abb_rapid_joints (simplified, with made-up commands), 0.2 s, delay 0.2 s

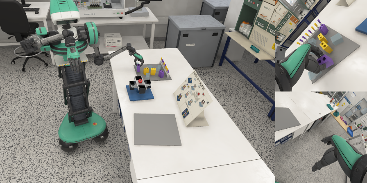R joints 106 23 -77 80 -110 91 -125, 556 -44 454, 0 0 -100, 100 0 0, 96, tips 15 -12 123, 21 106 124, 4 106 125, -13 107 122, -28 104 102. L joints -5 2 73 120 9 -84 -3, 153 628 98, 0 0 -100, -41 -91 0, 25, tips 15 -26 124, 23 -66 126, 6 -66 125, -10 -40 61, -21 -40 55. Torso joints 415. Base. Camera 1860 -256 1245, -70 37 -61, 43 90 5
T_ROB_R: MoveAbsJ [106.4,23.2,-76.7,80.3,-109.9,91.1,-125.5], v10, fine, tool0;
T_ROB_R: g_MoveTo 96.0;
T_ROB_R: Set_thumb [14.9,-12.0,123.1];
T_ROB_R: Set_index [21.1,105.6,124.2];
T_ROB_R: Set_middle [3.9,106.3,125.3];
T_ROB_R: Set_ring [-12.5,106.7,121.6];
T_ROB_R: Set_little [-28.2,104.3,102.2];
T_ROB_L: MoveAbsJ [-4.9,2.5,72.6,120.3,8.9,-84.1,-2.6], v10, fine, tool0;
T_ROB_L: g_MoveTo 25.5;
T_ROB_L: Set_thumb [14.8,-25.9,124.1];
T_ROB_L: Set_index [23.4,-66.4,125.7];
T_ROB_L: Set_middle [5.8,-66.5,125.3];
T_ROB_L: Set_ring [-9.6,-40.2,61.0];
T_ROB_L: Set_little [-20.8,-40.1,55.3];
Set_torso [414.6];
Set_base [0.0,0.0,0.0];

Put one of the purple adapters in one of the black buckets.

T_ROB_L: MoveAbsJ [-5.1,7.3,67.7,122.1,17.8,-90.3,-10.8], v200, fine, tool0;
T_ROB_L: g_MoveTo 10.8;
T_ROB_L: Set_thumb [16.8,-43.0,118.8];
T_ROB_L: Set_index [22.3,-56.5,123.5];
T_ROB_L: Set_middle [5.5,-57.5,122.3];
T_ROB_L: Set_ring [-9.6,-41.1,57.3];
T_ROB_L: Set_little [-21.2,-40.9,52.0];
Set_base [-0.2,0.1,0.0];
